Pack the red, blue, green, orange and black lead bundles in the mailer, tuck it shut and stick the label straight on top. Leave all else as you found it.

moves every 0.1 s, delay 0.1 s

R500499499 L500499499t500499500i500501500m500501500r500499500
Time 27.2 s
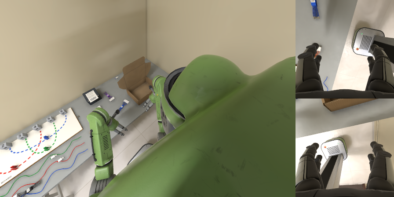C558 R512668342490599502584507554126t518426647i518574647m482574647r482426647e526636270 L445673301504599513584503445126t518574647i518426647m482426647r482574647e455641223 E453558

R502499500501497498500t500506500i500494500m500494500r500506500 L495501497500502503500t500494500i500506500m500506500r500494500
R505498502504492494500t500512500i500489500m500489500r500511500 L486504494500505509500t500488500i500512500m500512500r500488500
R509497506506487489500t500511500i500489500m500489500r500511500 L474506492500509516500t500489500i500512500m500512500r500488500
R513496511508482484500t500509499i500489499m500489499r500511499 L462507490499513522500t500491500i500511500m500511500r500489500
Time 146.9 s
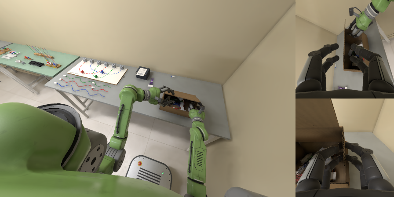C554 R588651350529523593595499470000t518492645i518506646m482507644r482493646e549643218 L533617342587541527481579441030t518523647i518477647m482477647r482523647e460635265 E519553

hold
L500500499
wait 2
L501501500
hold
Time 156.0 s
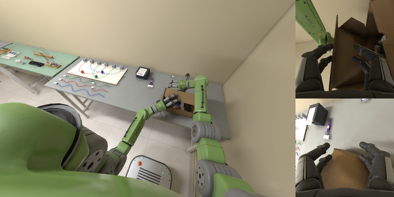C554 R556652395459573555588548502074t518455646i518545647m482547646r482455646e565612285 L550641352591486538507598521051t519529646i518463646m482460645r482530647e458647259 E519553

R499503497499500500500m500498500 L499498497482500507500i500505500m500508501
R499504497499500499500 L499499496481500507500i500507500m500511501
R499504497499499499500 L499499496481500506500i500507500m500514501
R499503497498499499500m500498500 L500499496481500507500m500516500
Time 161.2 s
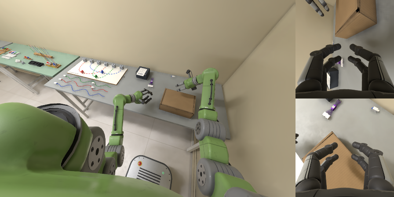C554 R567643385461581543583511555029t518478647i518524647m482523647r482478647e570608285 L501655378572545553481586453011t518515644i518488644m482489644r482511644e457642270 E519553

R520497485505484501500t500502499i500496499m500497499r500504499 L478497543503485509500
R521497485506484500500t500509498i500488497m500488497r500512497 L478498544503485509500i500496501
R520497486506484500500t500501500i500498500m500498500r500502500 L479500543503487508500
R519497486505485501500t500506498i500490497m500490497r500510497 L480502542503488506500
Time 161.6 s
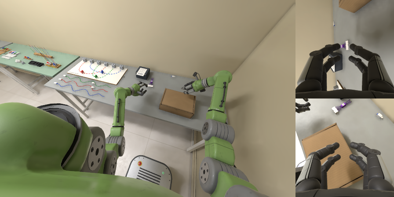C554 R575642378450577539566506575016t518483645i518516645m482516645r482485645e577607284 L490655398553550568480586452023t518520647i518480646m482481647r482520647e457640281 E519553

R517497487504486501500t500496502i500505502m500506502r500494502 L480505543503488505500
R515498489504487500500 L481507544503489505500
R511498492503491500500m500507502 L483506542503490504500
R506498495501495500500m500503501 L487507538502491504500
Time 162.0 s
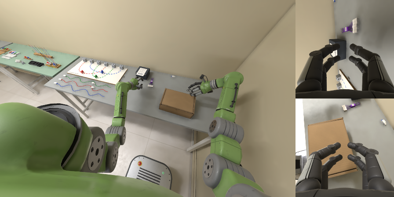C554 R582641374442574533550500587021t518481647i518518646m482518646r482482646e583604285 L481657418538551577481586452024t518520647i518480646m482480647r482520647e457636294 E519553

L492507532502493503500
L496506526502495502500
R499500498 L500504516
L503502507
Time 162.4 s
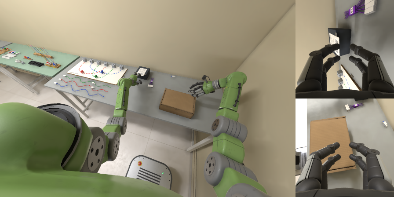C554 R584641373441574531547500588023t518480647i518519647m482520647r482481647e583603285 L477660431529550581483586453024t518520647i518480646m482480647r482520647e458632303 E519553

L503501502
hold
hold
hold
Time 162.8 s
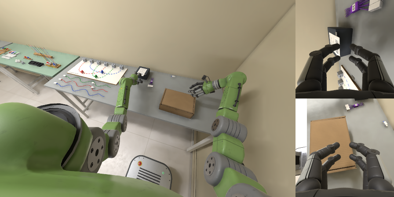C554 R584641373441574531547500588023t518480647i518519647m482520647r482481647e583603285 L478661433529550581483586453024t519520647i518480646m482480647r482520647e458632304 E519553

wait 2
R500499499 L500498499
hold
L499498499
R500500499
hold
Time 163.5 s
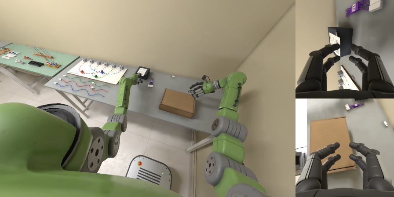C554 R584641373441574531547500588023t518480647i518519647m482520647r482481647e584603285 L477661433529550581483586453024t518520647i518480646m482480647r482520647e458632304 E519553

hold
L500499502
L500499507
L501499510
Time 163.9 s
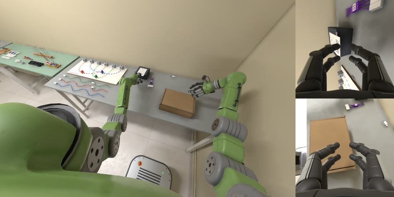C554 R584641373441574531547500588023t518480647i518519647m482520647r482481647e584603286 L477661434529550581483586453024t519520647i518480646m482480647r482520647e458631306 E519553

L502499512t500497500i500502500m500503500r500497500
L504499513t500494500i500505500m500505500r500495500
L504499512m500505500
L504498510t500499500i500502500m500501500r500499500
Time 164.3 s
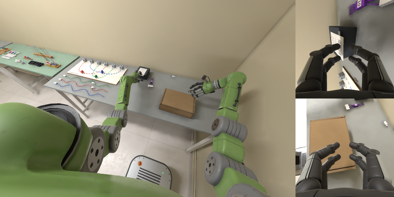C554 R584641373441574531547500588023t518480647i518519647m482520647r482481647e584603285 L479661440529550581483587453017t518516647i518483646m482483647r482517647e459627312 E519553

L503498506t500495498i500507498m500508497r500493498
L501498502t500499500i500502500m500501500r500498500
hold
Lt500502501
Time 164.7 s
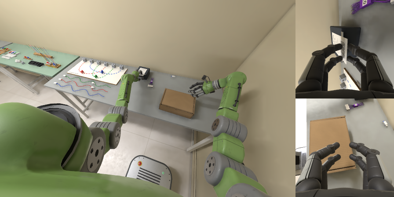C554 R584641373441574531547500588023t518480647i518519647m482520647r482481647e583603285 L479661442529550581483586453010t518513646i518487646m482487646r482513646e459625314 E519553

Lt500498500i500501500m500502500r500498500
Lt500495500i500504500m500505500r500495500
hold
Lt500495500i500504500m500505500r500495500
Lt500495500i500504500m500505500r500495500
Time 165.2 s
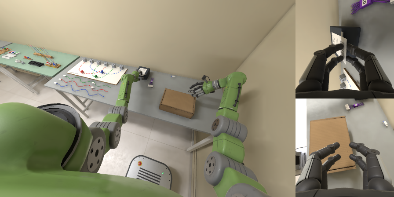C554 R584641373441574531547500588023t518480647i518519647m482520647r482481647e584603285 L479661442529550581483586453002t519508647i518490646m482491647r482509647e459625314 E519553

Li500504500m500505500r500495500
Lt500499499i500501499m500502499r500499499
Lt500493496i500510495m500511494r500490495
Lt500487493i500518490m500520489r500482490
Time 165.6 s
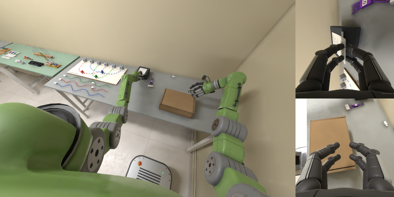C554 R584641373441574531547500588023t518480647i518519647m482520647r482481647e584603286 L479660443529550582483587453000t519507647i518491646m482492647r482507646e459625314 E519553

Lt500483491i500523487m500525486r500476486
Lr500477487
Lt500485492
Lr500479488
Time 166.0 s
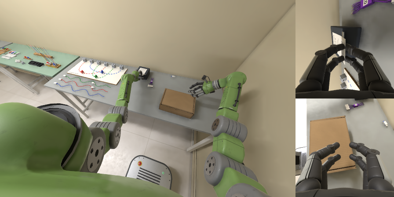C554 R584641373441574531547500588023t518480647i518519647m482520647r482481647e583603285 L479660443529550582483587453000t519504646i518493645m482493646r482505645e459625314 E519553

L499500497
L499498496i500522489
L498496494
L498493491
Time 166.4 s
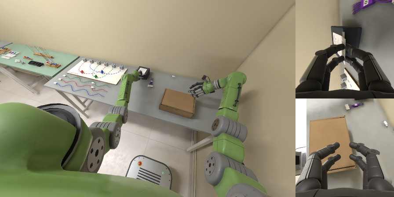C554 R584642373441575531547500588023t518480647i518519647m482520647r482481647e583603285 L479659442529550582483587453000t519504646i518493645m482493646r482505645e459625313 E519553

L497489489
L496484490
L497480492t500487493i500522488r500481490
L497477493
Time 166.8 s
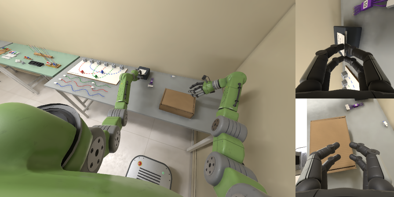C554 R584641373441574531547500588023t518480647i518519647m482520647r482481647e584603286 L478653439529550582483587453000t519504645i518493646m482494646r482504645e459627310 E519553

L497472491
L496467489
L496464490498500500500
L497463492495500501500
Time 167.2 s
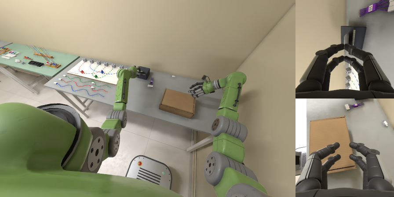C554 R584641373441574531547500588023t518480647i518519647m482520647r482481647e584603285 L476640434529551581483586452000t519504645i518493646m482494646r482504645e458626308 E519553

L499468495494500502500
Re501498502 L500475497495500502500e501489513
R500499499 L500486499
hold
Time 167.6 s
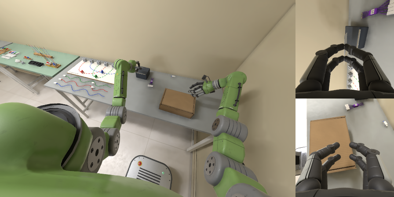C554 R584641373441574531547500588023t518480647i518519647m482520647r482481647e584602285 L476629433527557577481582446000t519504645i518493646m482494646r482504645e458621312 E519553

hold
hold
L504499495
L510499491
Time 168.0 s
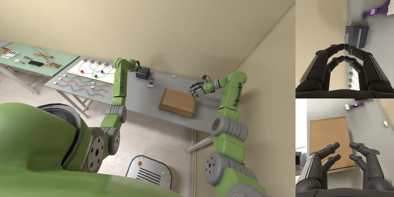C554 R584641373441574531547500588023t518480647i518519647m482520647r482481647e584602285 L477629433528557577481582446000t519504645i518493646m482494646r482504645e458621312 E519553

L519499485499500500500
L528499479
L534499475
L537499472499500501500
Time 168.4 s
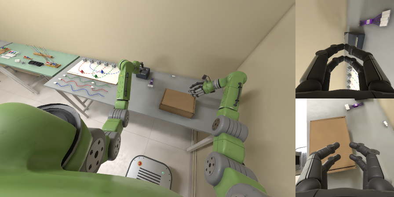C554 R584641373441574531547500588023t518480647i518519647m482520647r482481647e584602285 L488629424527558577481582445000t519504645i518493646m482494646r482504645e463625306 E519553

L539499471
L539499471499500500500i500523487m500524486r500482490
L540499469
L541499468499501500500
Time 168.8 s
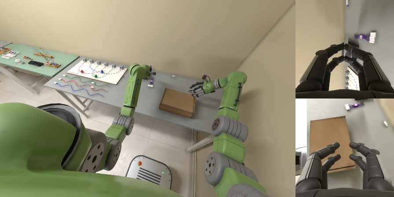C554 R584641373441574531547500588023t518480647i518519647m482520647r482481647e583602286 L505629412527559576480581444000t519504645i518493646m482494646r482504645e469628298 E519553

L540498469
L538498470
L537498470499500500500
L537499470
